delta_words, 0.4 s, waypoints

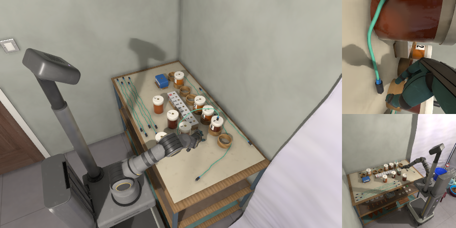R 217 1138 858, 67 72 19, -22 -6 97, 15, tips 13 20 104, 13 58 105, 6 36 62. Base. Camera 1187, 0 73 68, 100 0 0

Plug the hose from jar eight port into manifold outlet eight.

R down 31 near 2 cw 1 tipright 1 close 1t500500500i500500500m500500500 B500500500
